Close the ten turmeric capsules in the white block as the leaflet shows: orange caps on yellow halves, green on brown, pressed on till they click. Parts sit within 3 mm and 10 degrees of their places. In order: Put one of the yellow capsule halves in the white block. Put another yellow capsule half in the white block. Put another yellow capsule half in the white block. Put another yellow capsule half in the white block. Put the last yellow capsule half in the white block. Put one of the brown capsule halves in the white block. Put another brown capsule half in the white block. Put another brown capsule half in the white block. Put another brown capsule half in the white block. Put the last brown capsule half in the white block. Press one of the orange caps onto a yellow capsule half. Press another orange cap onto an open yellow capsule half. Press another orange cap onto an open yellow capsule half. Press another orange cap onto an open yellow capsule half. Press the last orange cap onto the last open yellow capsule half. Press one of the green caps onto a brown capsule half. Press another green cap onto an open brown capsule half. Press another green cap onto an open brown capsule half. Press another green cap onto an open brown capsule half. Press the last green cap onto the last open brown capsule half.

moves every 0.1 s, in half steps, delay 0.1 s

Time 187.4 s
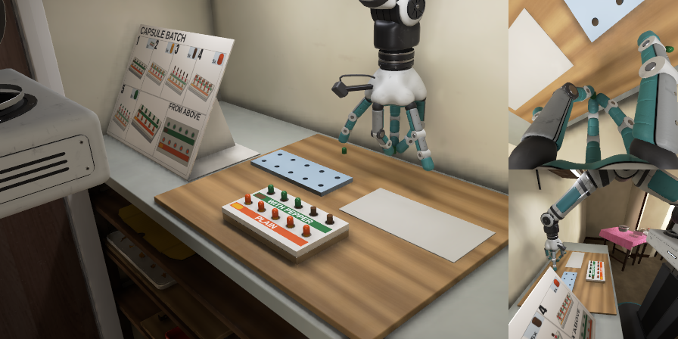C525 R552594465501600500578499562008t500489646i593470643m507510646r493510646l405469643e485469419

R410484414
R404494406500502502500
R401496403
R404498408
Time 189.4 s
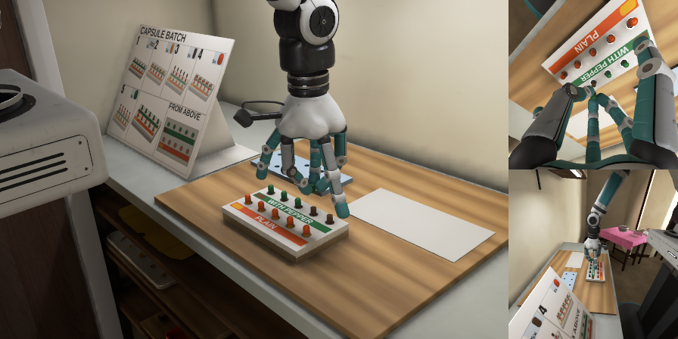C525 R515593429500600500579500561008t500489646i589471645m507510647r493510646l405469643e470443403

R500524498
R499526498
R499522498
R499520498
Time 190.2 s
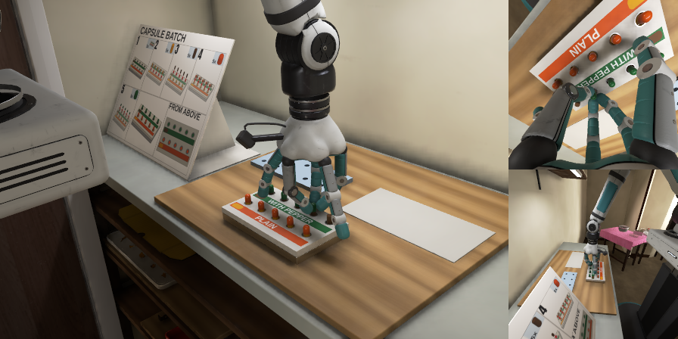C525 R515601429500600500579500561008t500489646i589471645m507510647r493510646l405469643e474447405

hold
hold
R499502498t500511494i501500500m494492495r505491495
R499506498t500518488i503499499m490486490r510486490l494498496
R499508498t500524482i502499499m487481485r513481485
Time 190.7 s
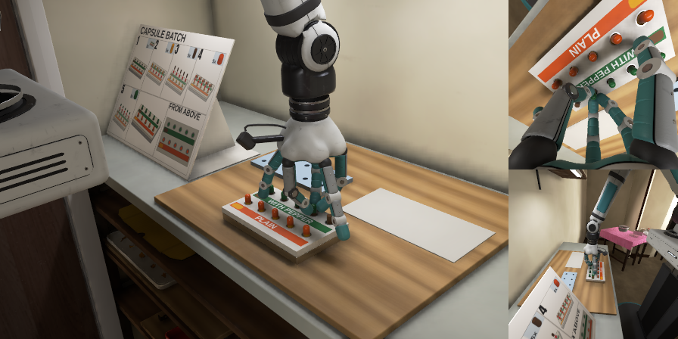C525 R515601429500600500579500561007t500490646i590471645m507510646r493510646l405469643e475448406

R499508498i500500499l495498497
R499510498i499500500
R499512498i499500501l499500499
R499514498i499500501
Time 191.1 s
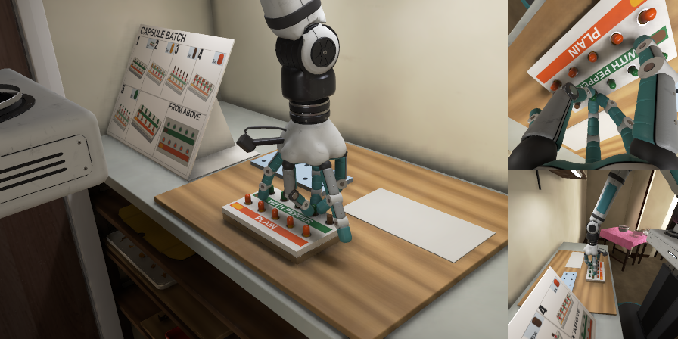C525 R515602429500600500579500561006t500490645i591470644m506510646r493509646l400467640e475449406

R499516498l501501501
Rm488481485r513482485l503501502
hold
Rl501500500
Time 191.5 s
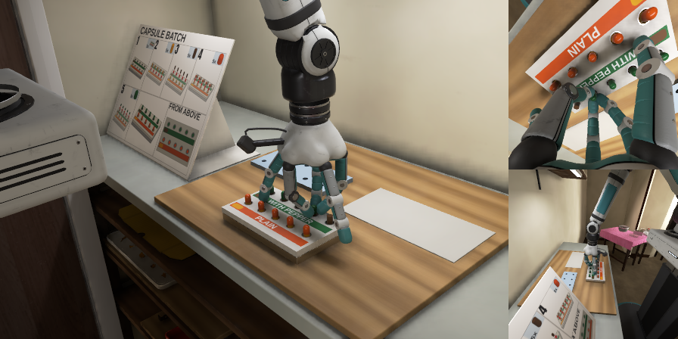C525 R515602429500600500579500561005t500490645i590471645m506509645r494509645l403469642e476449406

Rl501500500
hold
Rl504501502
Rt500518488m491486490r510486490l503501502
R497506497t500506496m497495497r504495497l501500500
R497498497t500499500m500501500r500501500l498499499
R497496497
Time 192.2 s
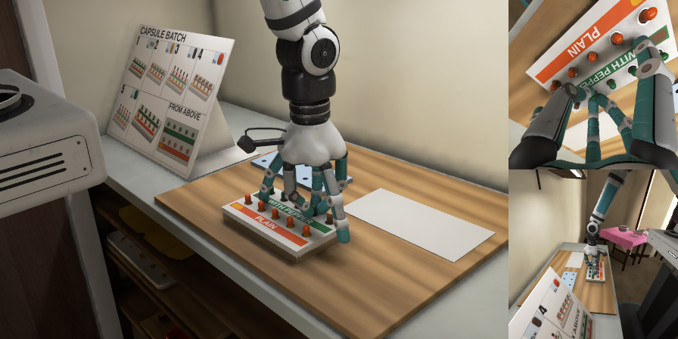C525 R515602429500600500579500561006t500489646i590471645m506510646r494509646l406469643e475449406

R497496497m500501500r500501500
R499494498t500500499r500500499
Rt500498499m502502499r498502499
R499496498t500497499m502502499r498502499
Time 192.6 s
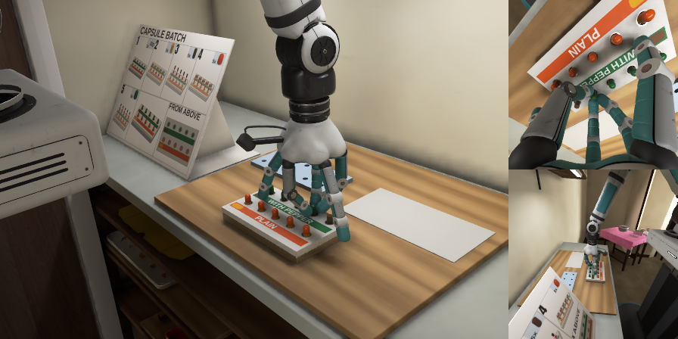C525 R515601429500600500579500561010t500488646i590471645m507511646r492511646l404468642e475448406

R499494498t500497500r498503500
R500484498i509497495r499502501l494498496
R500476498t500498501i515495491m501501501r499501501l490497493
R498472500t500498501i515495490m501501501l489497492
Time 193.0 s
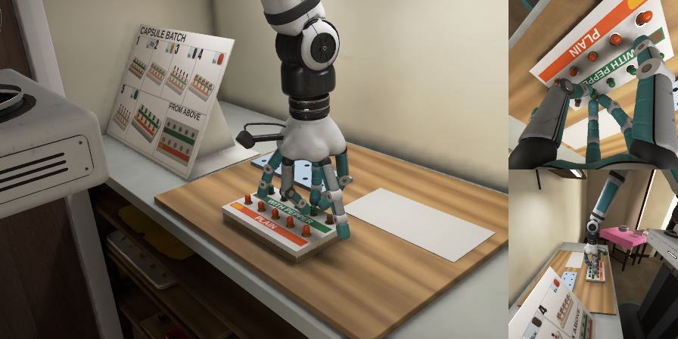C525 R515599429500600500579500561016t500484645i594469643m509513645r490514646l401468640e473446405

R499474504i513496491m501501501l490497492
R510482527i510497492m501501501l493498494
R519492554l495498495
R528498587i503499497l497499497
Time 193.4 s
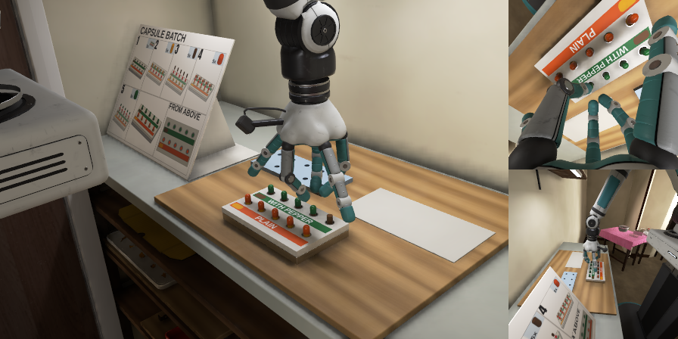C525 R516595432500600500579500561019t500483646i610464632m510514646r490514646l390464632e471445405

R536500612i503499497r500501500
R539500623
R541498626
R541498626
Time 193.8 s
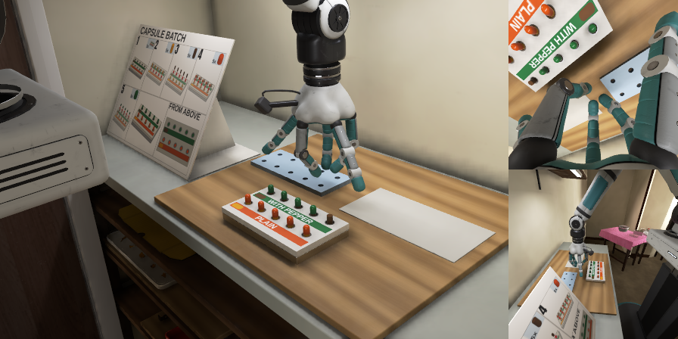C525 R523595455500600499579501561019t500483646i611464631m510515647r490515646l388463630e473453416

R539500623
R538502619
R536504610
R530506592
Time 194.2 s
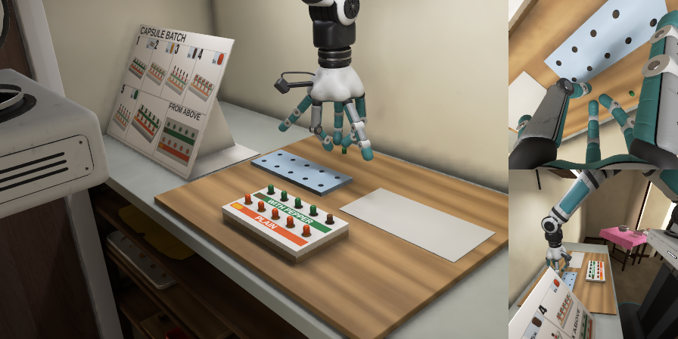C525 R533595486499600499579501561020t500483646i612464630m510515647r490515646l388463629e477472431

R525506574
R518502552
R512500536
R507500520
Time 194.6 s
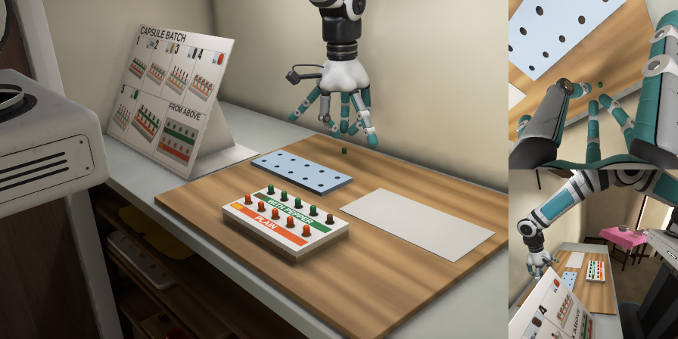C525 R538597500499600499579501561020t500483646i612464630m510515647r490515646l388463629e478482436

hold
R500498498
R500496498
hold
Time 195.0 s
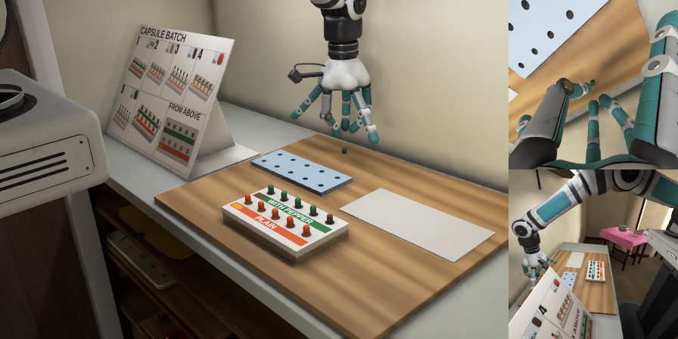C525 R539597503500600500579500561020t500483646i612464630m510515647r490515646l388463629e478485437

hold
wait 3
R499496496
hold
R501498496
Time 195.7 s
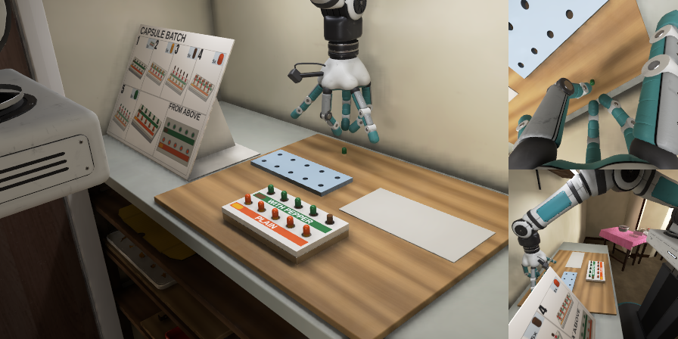C525 R539597503500600500579500561020t500483646i612464630m510515647r490515646l388463629e478485437

hold
hold
R499510496
R499524496
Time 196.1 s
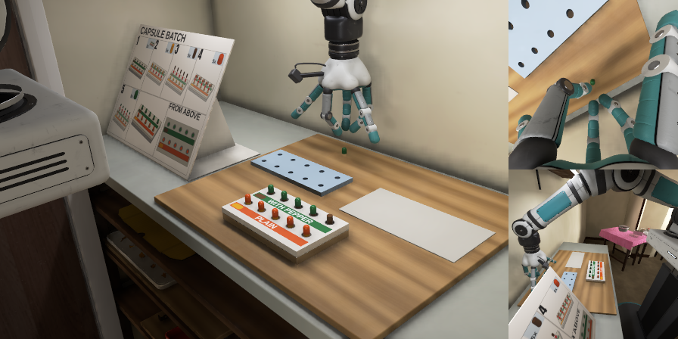C525 R539597503500600500579500561020t500483646i612464630m510515647r490515646l388463629e478485437

R499530496500498500500
R499530496t500501501i501500499m499498500r500499501
R499528496t500501500m499498499r500499500
R499526496t500504498i500500499m497496498r502497498l502501502
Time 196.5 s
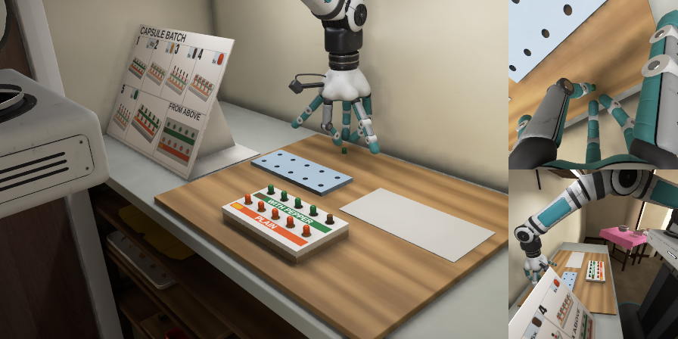C525 R539604503500600500578500562019t500483647i611464631m510514647r490515647l388463629e479490438

R499520496t500501500i502499498m500499500r501498500l499500500
R500510498t500503499i502499498m499498499r501498499l500500501
R499504498t500499501i503499497m501500501r499501501l499500499
R497502495t500503501m498497501r501498501
